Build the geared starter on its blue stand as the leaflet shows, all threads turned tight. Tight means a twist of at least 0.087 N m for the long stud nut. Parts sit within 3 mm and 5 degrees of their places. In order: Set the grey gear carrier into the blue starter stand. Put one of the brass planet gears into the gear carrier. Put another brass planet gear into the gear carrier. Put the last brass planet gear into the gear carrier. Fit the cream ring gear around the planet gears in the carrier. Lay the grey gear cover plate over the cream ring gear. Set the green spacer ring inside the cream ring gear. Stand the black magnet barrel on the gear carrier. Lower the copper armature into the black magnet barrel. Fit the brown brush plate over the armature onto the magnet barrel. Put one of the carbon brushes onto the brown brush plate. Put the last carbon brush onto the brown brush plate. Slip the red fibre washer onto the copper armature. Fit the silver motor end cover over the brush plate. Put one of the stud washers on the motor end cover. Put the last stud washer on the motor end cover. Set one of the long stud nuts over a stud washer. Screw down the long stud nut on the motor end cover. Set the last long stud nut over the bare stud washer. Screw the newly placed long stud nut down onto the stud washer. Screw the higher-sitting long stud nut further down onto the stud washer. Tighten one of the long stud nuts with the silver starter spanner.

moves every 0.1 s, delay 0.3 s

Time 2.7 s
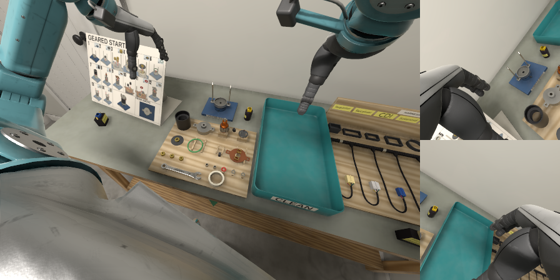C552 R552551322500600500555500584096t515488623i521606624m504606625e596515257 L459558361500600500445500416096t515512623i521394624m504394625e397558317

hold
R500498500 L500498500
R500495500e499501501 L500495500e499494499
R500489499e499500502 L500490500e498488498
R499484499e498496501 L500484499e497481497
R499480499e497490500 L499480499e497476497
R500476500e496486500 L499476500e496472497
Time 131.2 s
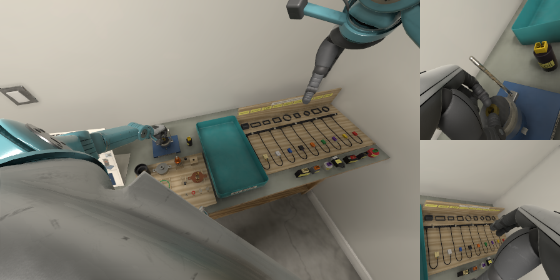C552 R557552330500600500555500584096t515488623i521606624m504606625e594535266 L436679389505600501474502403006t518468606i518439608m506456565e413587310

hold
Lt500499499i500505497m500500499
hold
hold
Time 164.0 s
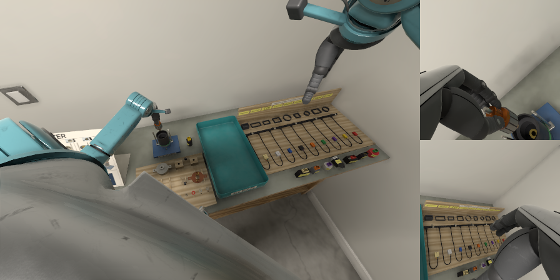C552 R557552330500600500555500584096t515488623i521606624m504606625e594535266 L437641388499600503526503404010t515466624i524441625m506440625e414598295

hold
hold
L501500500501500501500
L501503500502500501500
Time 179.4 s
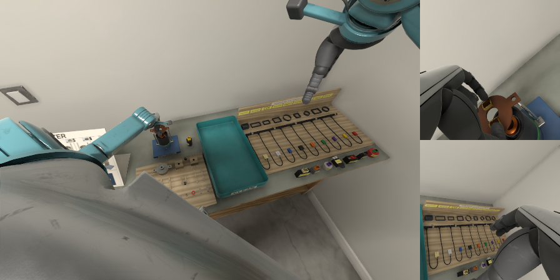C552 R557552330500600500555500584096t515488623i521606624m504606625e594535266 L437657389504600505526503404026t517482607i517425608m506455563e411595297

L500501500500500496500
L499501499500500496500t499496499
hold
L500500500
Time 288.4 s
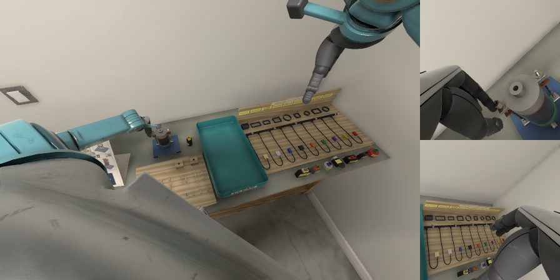C552 R557551330500600500555500584096t515488623i521606624m504606625e593535266 L426657383500600500526500403003t513466624i515439626m507456574e398580301

L511500497i501505499
L509501498
L501501511i501507499
L494500523
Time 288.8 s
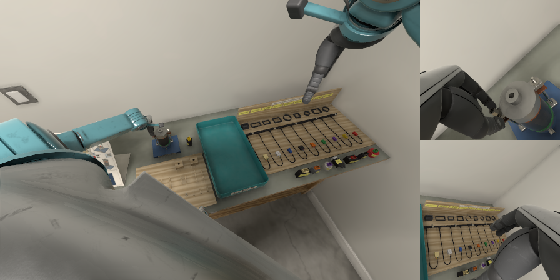C552 R557551330500600500555500584096t515488623i521606624m504606625e594535266 L429657384500600500526500403006t515467625i515435626m507456574e400581302

L493499518i499500500
L494500503i499498500e498495502
L493500495e494494498
L492500494e494495497
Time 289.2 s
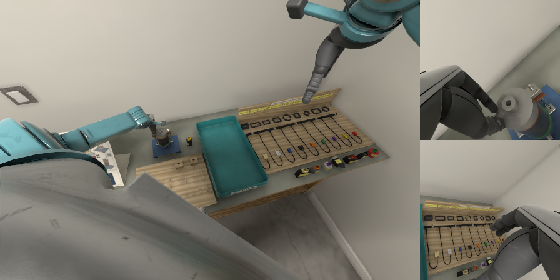C552 R557551330500600500555500584096t515488623i521606624m504606625e594535266 L430657388500600500526500403003t515467625i516442625m507456574e403583305

L491501496t496501499i500499500e495496498
L490501499t493501499
L488501501t491501499
L487501500t490499499
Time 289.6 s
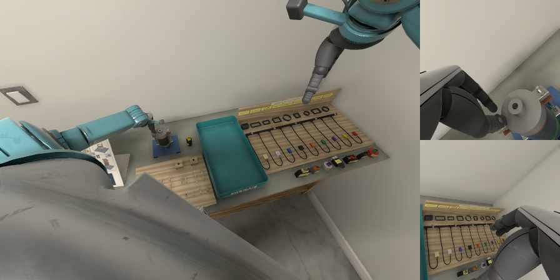C552 R557552330500600500555500584096t515488623i521606624m504606625e593535266 L428657388500600500526500403003t520466625i516440625m507456574e401581305

L493500489t489494499
L503500478t494493498
L508500483t501497500
L507500497t504500500
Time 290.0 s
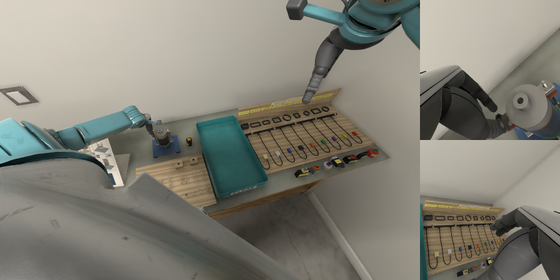C552 R557552330500600500555500584096t515488623i521606624m504606625e593535266 L424658388500600500526500403009t515472625i516440625m507456574e400580305

L507500505t505501501
L508500506
L510500504
L511500500
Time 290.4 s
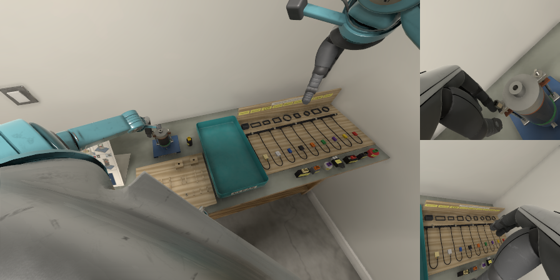C552 R557552330500600500555500584096t515488623i521606624m504606625e594535266 L426658383500600500526500403003t512466624i515439625m507456574e398580301

L510500497i501504499
L508501498i501506499
L502501511i501506499
L495500523i500505499
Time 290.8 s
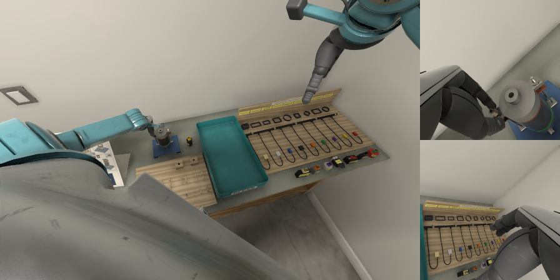C552 R557552330500600500555500584096t515488623i521606624m504606625e594535266 L429658384500600500526500403006t515467624i515435626m507456574e400581302

L493500517i500501500
L494500503i500499500
L493500495i500498501
L492500494
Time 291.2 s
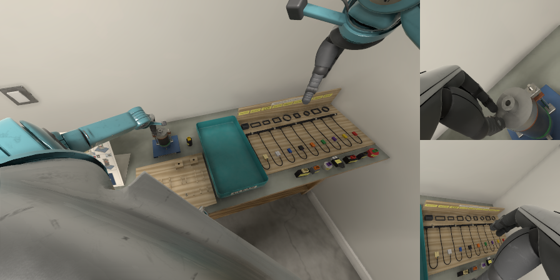C552 R557552330500600500555500584096t515488623i521606624m504606625e594535266 L430658388500600500526500403003t515467624i516441625m507456574e403583305

L491501497t496500500
L490501499t494500500
L488501502t492499499
L487501501t491497499
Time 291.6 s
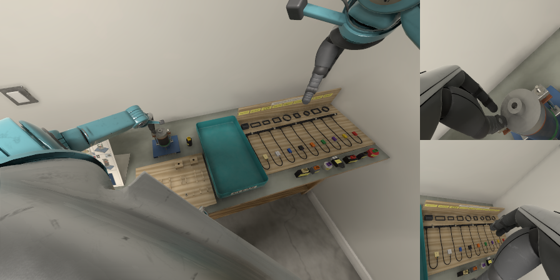C552 R557552330500600500555500584096t515488623i521606624m504606625e593535266 L428658388500600500526500403003t520467624i516440626m507456574e401582305

L494500490t492493498
L504500478t497494498
L508500483t502498500
L508499496t504500500
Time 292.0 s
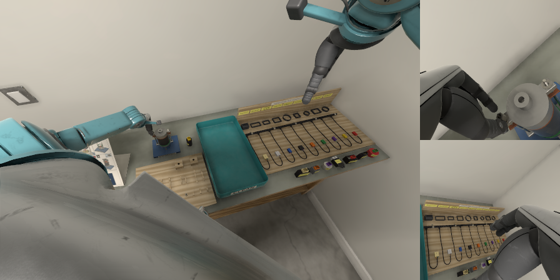C552 R557552330500600500555500584096t515488623i521606624m504606625e593535266 L424658388500600500526500403008t514471625i516440626m507456574e400581304

L507500505
L508500506i500501499
L511500505i500500499
L514499503
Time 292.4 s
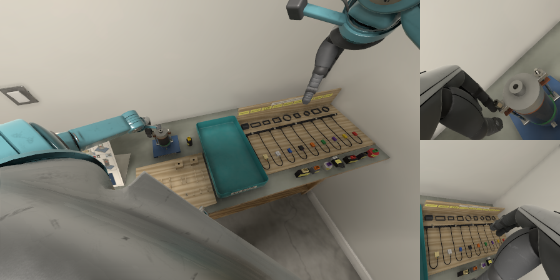C552 R557552330500600500555500584096t515488623i521606624m504606625e594535266 L426658383500600500526500403003t513466624i515439626m507456574e398580301

L518499501i500499500
L519499500i500499500
L518501500
L515502501i500502499
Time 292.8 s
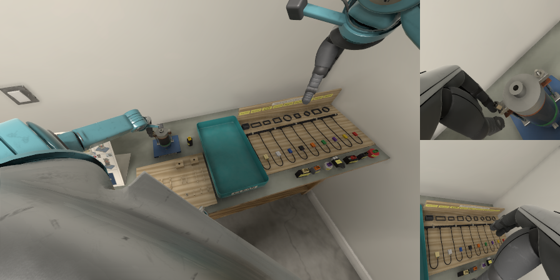C552 R557552330500600500555500584096t515488623i521606624m504606625e594535266 L427658383498600499527500404003t515466624i515440625m507456574e400581302

Li501503499
Li501504499
Li501505500
hold
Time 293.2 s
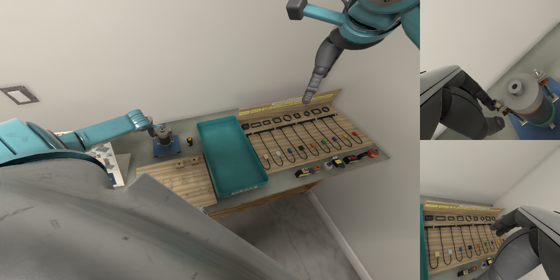C552 R557552330500600500555500584096t515488623i521606624m504606625e594535267 L429657383497600500528501404005t515466624i515436625m507456574e401582302

L511503511i501506499
L507503525
L506502525i501503499
L506501513i499495502e503498507
L499501502i499495502
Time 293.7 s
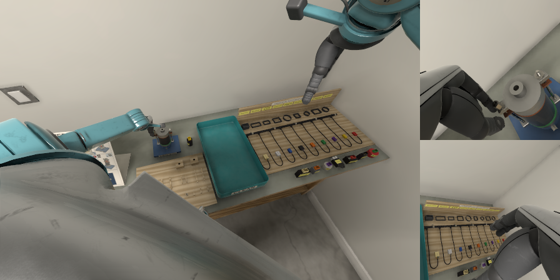C552 R557551330500600500555500584096t515488623i521606624m504606625e594535267 L428658385497600500528500404001t515466624i516443624m507456574e401582303

L493500496t501496500i499496501
L491500496t500495500
L491500498
L491500502t497495499
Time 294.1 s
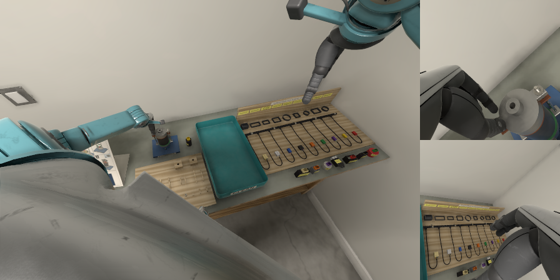C552 R557552330500600500555500584096t515488623i521606624m504606625e593535266 L428658388500600500526500403006t516470625i516442625m507456574e402582305

L491500505
L494500496t498494498
L502500480
L507500477t500500499
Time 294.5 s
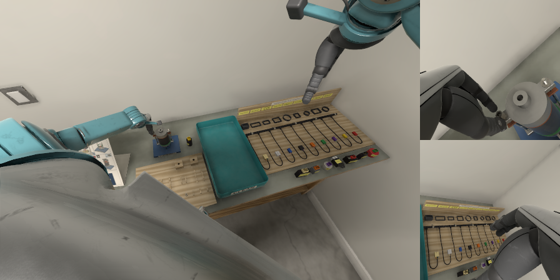C552 R557552330500600500555500584096t515488623i521606624m504606625e593535266 L425658388500600500526500403006t515469625i516440625m507456574e400581304

L507500491t501502500
L507501503t501503501
L507501507
L509500505
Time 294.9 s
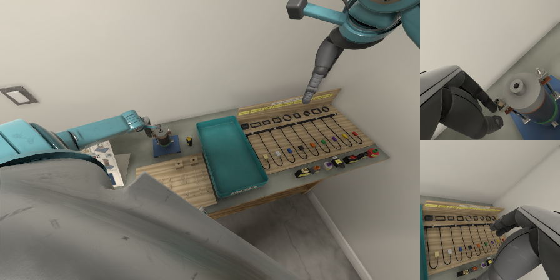C552 R557552330500600500555500584096t515488623i521606624m504606625e594535266 L426658382500600500526500403001t514464623i516440625m507456574e397579301

L512499503
L515499502i500498501
L517499501i500498501
L515500509
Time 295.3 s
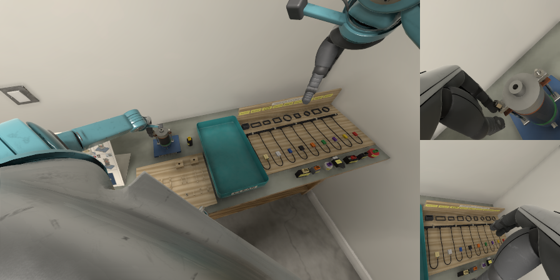C552 R557551330500600500555500584096t515488623i521606624m504606625e594535266 L427658383499600499527500404003t515467624i516441625m507456574e400581302

L509501524
L506501525i500499500
L506501514i499494501
L496501500i499498500
